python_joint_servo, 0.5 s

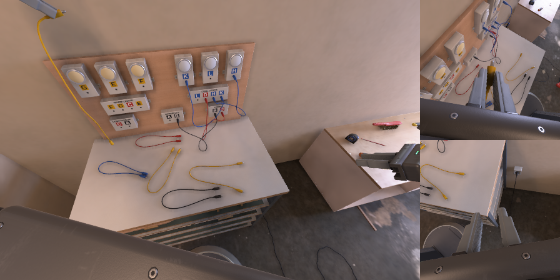R joints 76 83 -72 119 -55 8 81, 485 -390 333, 44 48 -76, 74 -67 1, 25. L joints 157 60 -126 73 -82 46 65, 514 496 654, 50 -50 -71, -71 -71 0, 11. Torso joints 873. Base. Head 12 50. Camera 125 17 745, 63 14 -77, 21 -98 0
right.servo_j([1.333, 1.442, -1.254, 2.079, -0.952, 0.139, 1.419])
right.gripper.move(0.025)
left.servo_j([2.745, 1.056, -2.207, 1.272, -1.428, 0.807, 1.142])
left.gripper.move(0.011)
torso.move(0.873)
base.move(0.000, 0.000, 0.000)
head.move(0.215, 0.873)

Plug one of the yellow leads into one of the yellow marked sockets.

right.servo_j([1.333, 1.441, -1.254, 2.080, -0.953, 0.138, 1.420])
left.servo_j([2.744, 1.057, -2.207, 1.271, -1.429, 0.808, 1.139])
left.gripper.move(0.000)
